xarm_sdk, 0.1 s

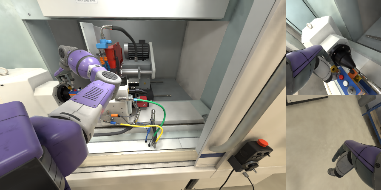R 60 -372 640, -48 4 -88, 68 -62 -39, 13, tips 14 27 125, 15 67 125, 6 43 74, -10 40 66. L 232 747 1190, 0 0 -100, 43 -90 0, 11, tips 14 -29 124, 15 -65 125, 7 -45 62, -10 -43 56. Base. Head 37 31. Camera 77 54 1455, 68 52 -52, 60 -80 0
right.set_servo_cartesian([59.5, -372.1, 639.7, -155.8, 15.7, 54.3])
right.set_gripper_position(116)
right.move_thumb(14.4, 27.0, 124.6)
right.move_index(15.1, 66.7, 125.4)
right.move_middle(6.2, 43.5, 74.2)
right.move_ring(-9.8, 40.2, 65.6)
left.set_servo_cartesian([231.5, 746.5, 1189.5, 179.9, 0.2, 25.3])
left.set_gripper_position(96)
left.move_thumb(14.1, -29.4, 123.9)
left.move_index(15.0, -65.3, 124.7)
left.move_middle(6.6, -45.4, 62.5)
left.move_ring(-10.0, -43.3, 55.5)
base.move(0.0, 0.0, 0.0)
head.move(37.2, 31.4)

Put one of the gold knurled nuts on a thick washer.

right.set_gripper_position(113)
right.move_thumb(14.5, 27.5, 124.1)
right.move_index(14.9, 65.8, 124.9)
right.move_middle(6.3, 43.2, 74.0)
right.move_ring(-9.8, 40.2, 65.7)
left.set_servo_cartesian([231.5, 746.5, 1186.2, 179.9, 0.2, 25.3])
left.set_gripper_position(0)
left.move_thumb(15.1, -42.3, 120.2)
left.move_index(16.6, -53.0, 121.3)
left.move_middle(6.6, -45.4, 62.4)
left.move_ring(-10.0, -43.4, 55.6)
